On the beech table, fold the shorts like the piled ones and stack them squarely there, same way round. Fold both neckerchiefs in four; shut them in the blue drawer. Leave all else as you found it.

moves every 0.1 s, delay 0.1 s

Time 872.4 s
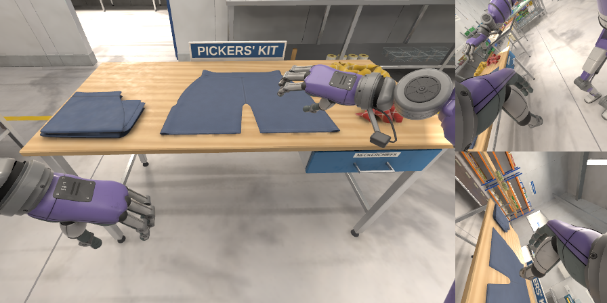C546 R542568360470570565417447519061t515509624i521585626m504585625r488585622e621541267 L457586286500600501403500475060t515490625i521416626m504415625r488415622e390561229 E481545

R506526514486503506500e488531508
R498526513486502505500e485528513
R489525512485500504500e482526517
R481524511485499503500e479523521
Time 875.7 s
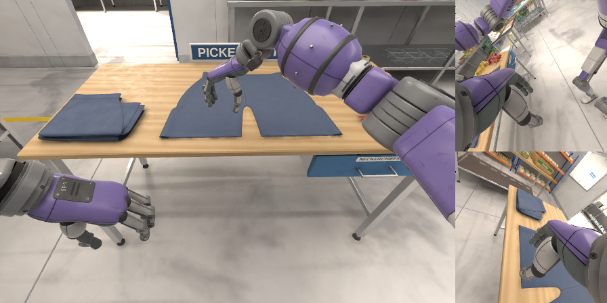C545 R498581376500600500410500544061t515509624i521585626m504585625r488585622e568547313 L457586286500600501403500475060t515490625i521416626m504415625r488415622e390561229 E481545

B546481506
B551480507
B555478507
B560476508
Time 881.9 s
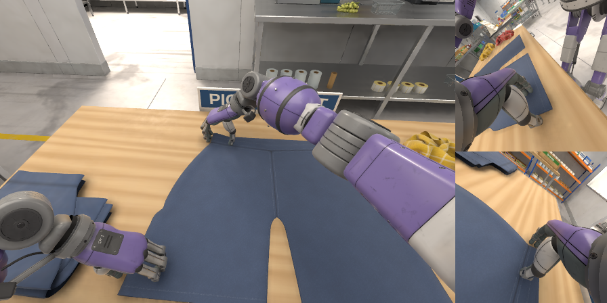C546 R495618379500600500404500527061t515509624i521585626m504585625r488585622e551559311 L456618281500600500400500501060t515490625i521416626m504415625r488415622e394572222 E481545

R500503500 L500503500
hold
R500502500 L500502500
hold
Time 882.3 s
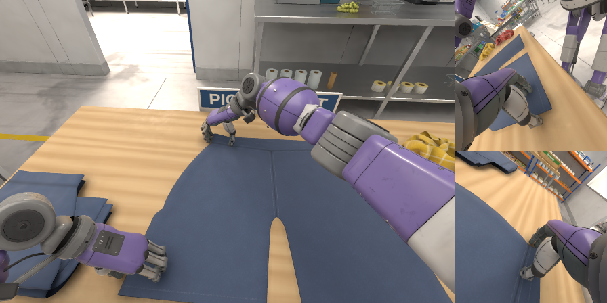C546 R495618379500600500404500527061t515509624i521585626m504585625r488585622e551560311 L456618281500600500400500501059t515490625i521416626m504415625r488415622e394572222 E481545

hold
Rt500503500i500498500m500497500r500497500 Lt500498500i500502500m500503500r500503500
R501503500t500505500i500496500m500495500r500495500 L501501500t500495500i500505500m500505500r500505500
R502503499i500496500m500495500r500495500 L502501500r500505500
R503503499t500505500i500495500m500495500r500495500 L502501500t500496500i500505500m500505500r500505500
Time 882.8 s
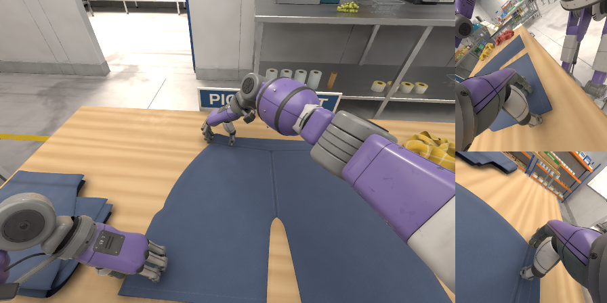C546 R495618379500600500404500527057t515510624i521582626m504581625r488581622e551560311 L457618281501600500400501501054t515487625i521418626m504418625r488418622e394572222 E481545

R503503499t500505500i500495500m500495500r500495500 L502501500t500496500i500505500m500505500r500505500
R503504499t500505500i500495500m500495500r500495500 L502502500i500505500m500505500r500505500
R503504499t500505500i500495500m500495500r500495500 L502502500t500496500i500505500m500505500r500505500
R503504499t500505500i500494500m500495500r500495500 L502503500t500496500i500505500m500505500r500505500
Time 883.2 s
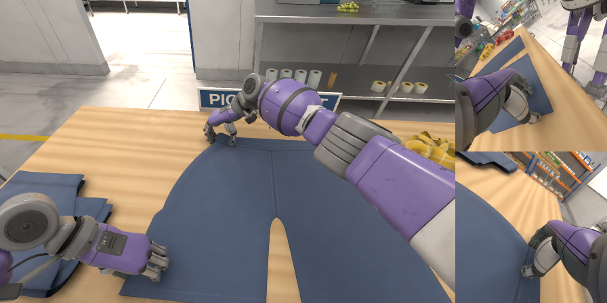C546 R496618379500600500404500527047t515514624i521576626m504576625r488576622e552560311 L458618281501600500400501501045t515483625i521422626m504423625r488425622e394573223 E481545

R503504499i500494500m500495500r500495500 L502503500t500496500i500505500m500505500r500505500
R503504499t500505500i500494500m500495500r500495500 L501503500t500496500i500506500m500505500r500505500
R503504499i500494500m500495500r500495500 L501503500t500495500i500506500m500505500r500505500
R503504499t500505501i500494500m500495500r500495500 L502503500t500495500i500506500m500505500r500505500
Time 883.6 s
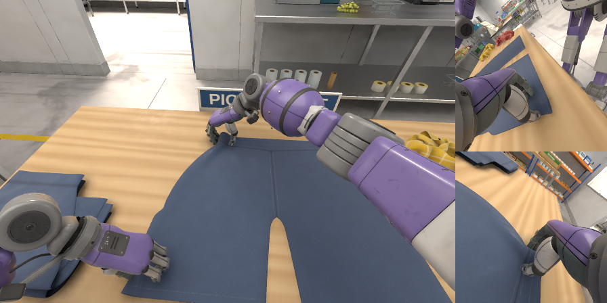C546 R497618379500600500404500527036t515518624i521569626m504569625r488569622e553560311 L459618281501600500400501501036t515479625i521427626m504427625r488431622e395573223 E481545

R503504499i500494500m500495500r500495500 L502503500t500495500i500506500m500505500r500505500
R503504499t500505500i500493500m500495500r500495500 L501503500t500495500i500506500m500505500r500505500
R503504499t500506500i500493500m500494500r500494500 L501503500t500494500i501507500m500505500r500505500
R504504500t500507500i500493500m500494500r500494500 L501503500t500494500i501507500m500506500r500505500
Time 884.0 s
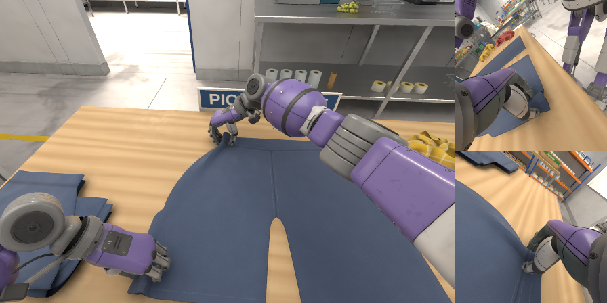C546 R498618379500600500404500527027t515521625i521563626m504564626r488564622e555561310 L460618281501600500400501501027t515474625i520431626m504432626r488436622e395574224 E481545

R504504500i500493500m500494500r500494500 L501504500t500494499i500508499m500506499r500505500
R503504499t500507499i500492499m500494499r500494500 L501503500t500494500i500503499m500506500r500505500
R502504499t500507500i500492499m500494500r500494500 L501503500t500495500m500505500r500505500
R502504499t500507500i500493499m500495500r500494500 L501503500t500495500m500505500r500505500
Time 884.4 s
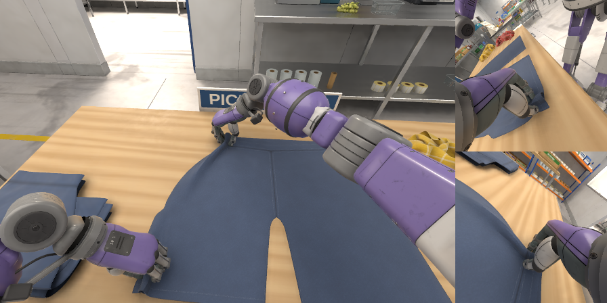C546 R499618378500600500404500527012t515527625i521553626m504555625r488556622e556561310 L461618281501600500400501501014t515467625i521437626m504439626r488444622e395574224 E481545

R502504499t500502500i500494498m500495500r500494499 L502503500t500494500m500506500r500505500
R503504499m500494499r500494499 L502503500t500493499m500501500r500506500
R503504499t500506499i499498499m500499499 L502503500t500493499r500506500
R503504500t502520494i498491496m500496497 Lt500492499
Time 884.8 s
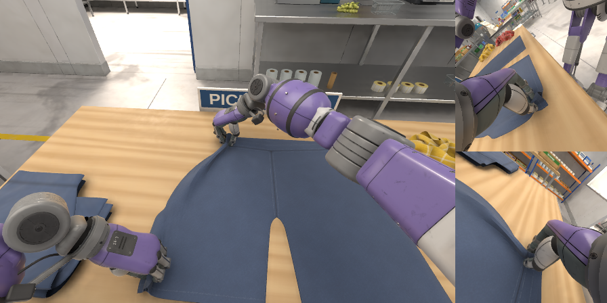C546 R500618378500600500404500527006t515529625i522550625m504550626r487548621e557561310 L462618281501600500400501501008t515463625i521437625m504442625r488450622e396574225 E481545

Rt504534487i498482492m501493495r500499500 Lt500494499m500501500r500498500
R501504500t505542479i498476488m501489494 Lt502483493i500508497m500505498r500493499
Ri498475487m501489494 Lt504469484i499517494m501509496
Rt505540479m500488494 L500502500t505462477i499522491m501512494
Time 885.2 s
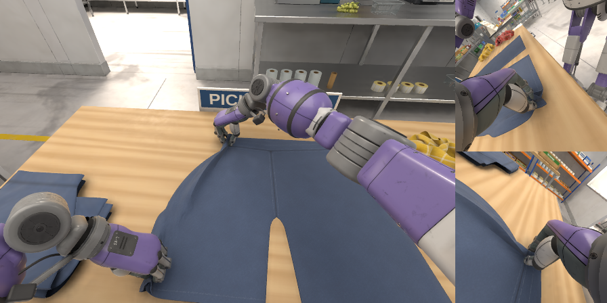C546 R500618378500600500404500527002t516534624i520551626m505550625r487547622e558561310 L462618281500600500400500501001t515457624i521439625m504442625r488448621e396574225 E481545

Ri497474487
R500504499t504540479 L500503500t505465479
hold
R501505499t504542479m497488494
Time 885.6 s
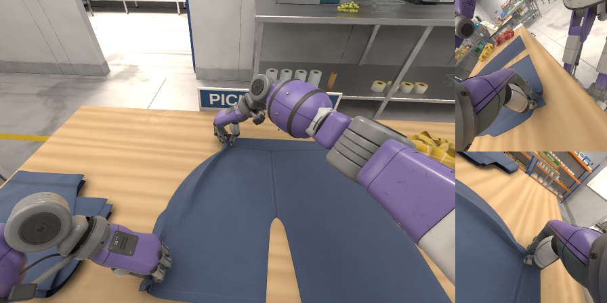C546 R500618378500600500404499527002t517533624i522550625m508550625r487547622e558561310 L462619281500600500400500501000t516456623i522439625m504442625r487445621e396574225 E481545

hold
Rt504542478i496474486m499487493
Rt504543478m504487493
R501504500 L500502500
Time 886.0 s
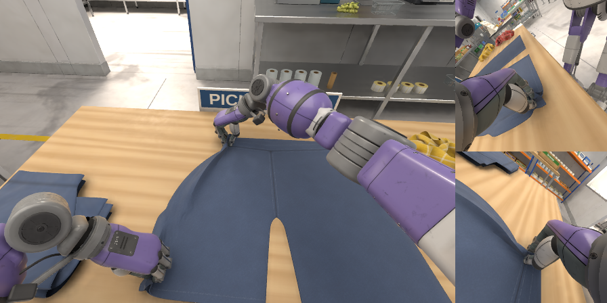C546 R500618378499600500404499527001t517533625i522550626m503550625r487547621e558561310 L462619281500600501400500501000t516456623i522439625m504442625r487445621e396575225 E481545

R501502500 L500497500
R501500500 L501491500
R502496500 L503483500
R503492500 L504477499
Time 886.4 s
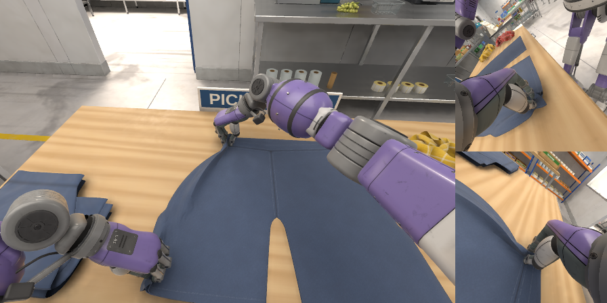C546 R500618378500600500404500527001t516534625i521550626m502549626r487547621e558561310 L463616281500600500400500501000t516456623i522440625m504442625r487445621e396574225 E481545

R503488500500501499500 L506472499
R503486499 L508469499499500501500
R504485500500500501500 L511468499499499500500
R506486500500500502500 L512468499499497500500
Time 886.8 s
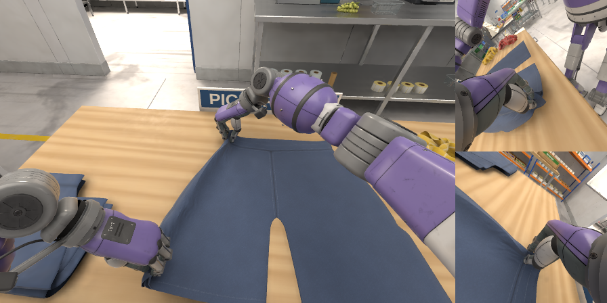C546 R502613377501600500404501528001t516534625i521550626m502549626r487547621e561560310 L466604280499600500400499501000t516456623i522439625m504442625r487445621e395571229 E481545

R507487500500500503500 L514469498500497500500
R507486499501500503500 L517469498500497500500
R507487499501500503500 L518471498500496500500
R508488499501500503500 L520472498500496500500
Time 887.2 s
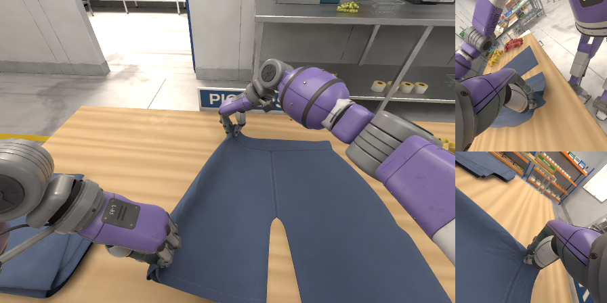C546 R504607377496600501404496528001t516534625i522550626m502549626r487547621e565559309 L472591280500600500400500496000t516456623i522439625m504442625r487445621e396569236 E481545

R508489499501500503500 L521474498500496500500
R508490499501500504500 L521476498499496500500
R508491499501500505500 L523478498499496500500
R509492499501500505500 L525479498500496499500
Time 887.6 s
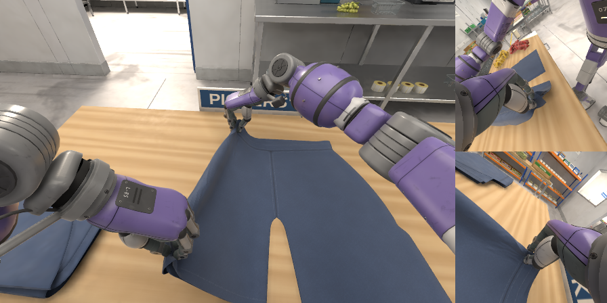C546 R507602377491600503404491528001t516534625i522551626m502549626r487547621e570559308 L481580279499600499400499490000t516456623i522439625m504442625r487445621e400566245 E481545

R509493499501500504500 L525481497500497499500
R508494499501500503500 L523484497500497500500
R505496499501500503500 L518489498
R504497500 L513493499500498500500
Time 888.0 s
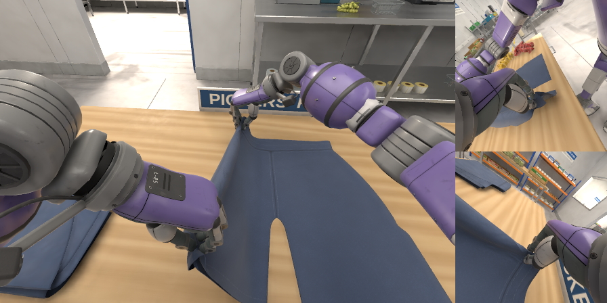C546 R510600377486599504405486527001t516534625i522551626m502549626r487547621e575559306 L490573278499600499401499486000t516456623i522439625m504442625r487445621e407563256 E481545

R502499500500500501500 L507496499
hold
hold
hold
hold
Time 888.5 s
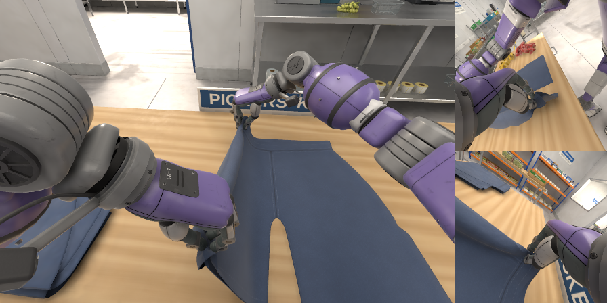C546 R511599377484599504405484527001t516534625i522551626m502549626r487547621e576559306 L494571278499600499401499484000t516456623i522439625m504442625r487445621e410562259 E481545

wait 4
B499499500
B497495500
B495489500
B492483500
B490478500
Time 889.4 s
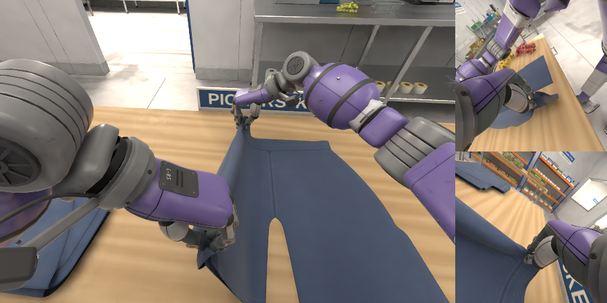C546 R512599377484599504405484527001t516534625i522551626m502549626r487547621e577559306 L494571278500600499401500484000t516456623i522439625m504442625r487445621e410562259 E481545

B488473501
B486469501
B484466501
B483464500
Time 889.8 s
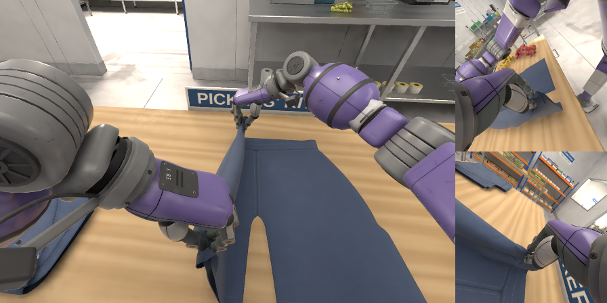C546 R511599377484599504405484527001t516534625i522551626m502549626r487547621e578559306 L494571278500600499401500484000t516456623i522440625m504442625r487445621e412562259 E481545

B482463500
B482463500
B483464501
B484466501
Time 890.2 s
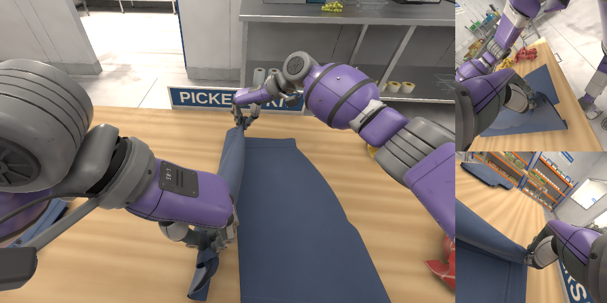C546 R511599377484599504405484527001t516534625i522551626m502549626r487547621e576559306 L493571278500600499401499484000t516456623i522440625m504442625r487445621e409562259 E481545

B485469500
B487472500
B489476500
B491481501
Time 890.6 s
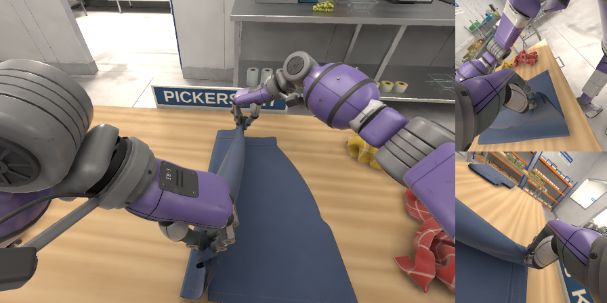C546 R511599377484599504405484527001t516534625i522551626m502549626r487547621e576559306 L493571278499600499401499484000t516456623i522440625m504442625r487445621e409562259 E481545

B494486500
B496492500
hold
hold
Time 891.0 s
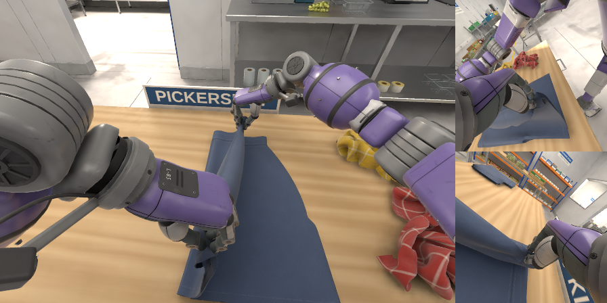C546 R511599377484599504405483527001t516534625i522551626m502549626r487547621e576559306 L493571278499600499401499484000t516456623i522440625m504442625r487445621e409562259 E481545

hold
hold
hold
hold
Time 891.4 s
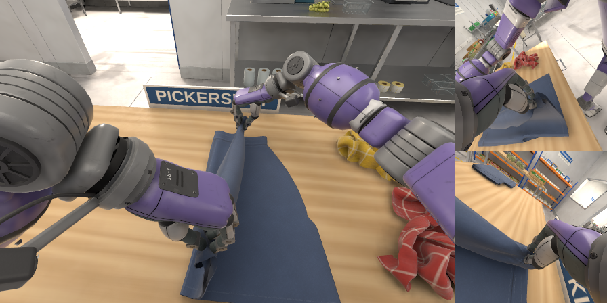C546 R511599377484599504405484527001t516534625i522551626m502549626r487547621e576559306 L494571278500600499401499484000t516456623i522440625m504442625r487445621e410562259 E481545

hold
hold
hold
R501500500500500501500 L504501500
R501501500 L508502499
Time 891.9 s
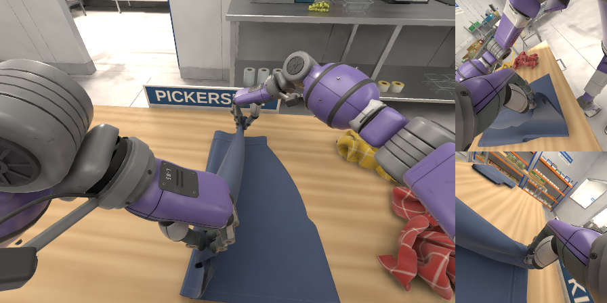C546 R511599377484599504405483527001t516534625i522551626m502549626r487547621e576559306 L494571278499600499401499484000t516456623i522440625m504442625r487445621e409562259 E481545

R502502500501500502500 L512502499500500501500
R503502500501499503500 L516503499
R504502500501499504500 L519505498500500502500
R504502500502499505500 L522507498
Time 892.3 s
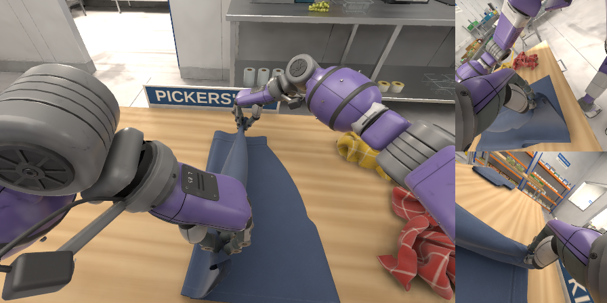C546 R512600377481598505406481527001t516534625i522551626m502549626r487547621e577560305 L498572277499600499401499484000t516456623i522440625m504442625r487445621e413562262 E481545

R505503500502499505500 L523508498500500502500
R506504500502499506500 L525510498500500502500
R506503500502499506500 L524511498500500502500
R505504500501499506500 L524512498500500502500
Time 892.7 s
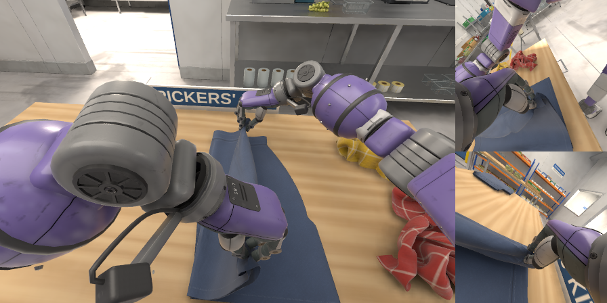C546 R514601377473596507407472524001t516534625i522551626m502549626r487547621e578563303 L509576276495600499401495484000t516456623i522440625m504442625r487445621e422563268 E481545

R505504500501499506500 L523512498500500502500
R505506500501499505500 L522513498500501502500
R506505500502499505500 L520514497500501503500
R506506499502499506500 L520516497499501504500
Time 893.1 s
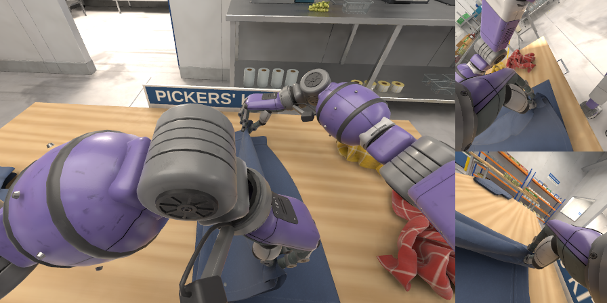C546 R516603377465593509409464522001t516534625i522551626m502550626r487547621e579565301 L518582276491600499401491485000t516456623i522440625m504442625r487445621e431564272 E481545

R507506500501499506500 L520518498499502504500
R506506500501499506500 L520519499500502503500
R506506500501499506500 L519520498500502503500
R506507500501499505500 L518521498500501504500e517498505
